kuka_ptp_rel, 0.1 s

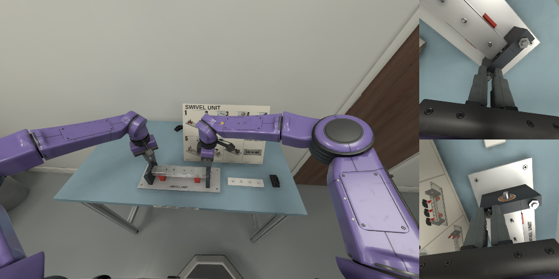R joints 110 10 64 84 88 85 138, 505 10 961, 0 0 -100, -99 12 0, 12. L joints 119 52 51 100 80 86 -136, 517 275 961, 0 0 -100, -49 87 -1, 12. Torso joints 764. Base. Camera 132 2 1482, 71 1 -71, 1 -100 0

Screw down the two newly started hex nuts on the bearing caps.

R: PTP_REL {A1 -0.02, A2 -0.01, A3 0.02, A4 0.01, A5 -0.16, A6 0.05, A7 2.17}
R: GRIP(0.0)
L: PTP_REL {A1 0.11, A2 -0.05, A3 -0.14, A4 0.02, A5 0.09, A6 -0.07, A7 -2.32}
L: GRIP(0.0)
